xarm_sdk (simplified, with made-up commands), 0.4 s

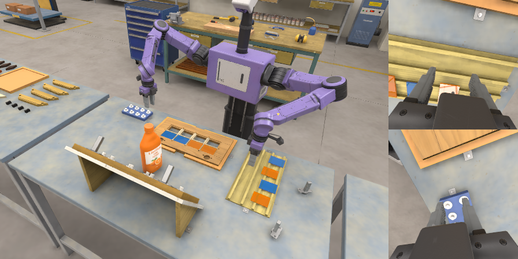R 438 -349 107, 0 0 -100, 100 -1 0, 35. L 441 316 70, 1 -1 -100, -99 -14 0, 67. Base. Camera 1292 537 865, -66 -44 -61, -58 82 4
right.set_servo_cartesian([437.7, -348.9, 107.3, -180.0, -0.1, 89.7])
right.set_gripper_position(314)
left.set_servo_cartesian([440.6, 315.6, 70.5, -179.7, -0.4, -82.2])
left.set_gripper_position(603)
base.move(0.0, 0.0, 0.0)

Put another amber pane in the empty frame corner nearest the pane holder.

right.set_servo_cartesian([437.8, -349.0, 107.2, -180.0, 0.0, 89.7])
left.set_servo_cartesian([427.3, 407.3, 51.8, -180.0, 0.2, -82.2])
